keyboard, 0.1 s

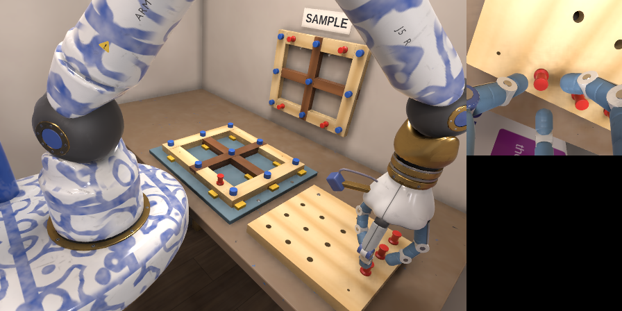R 254 358 320, -1 100 0, 76 1 65, 36, tips 0 -26 146, 23 13 146, -23 13 146. Base. Camera 1276, 3 51 86, 100 -6 0

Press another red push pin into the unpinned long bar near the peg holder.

-
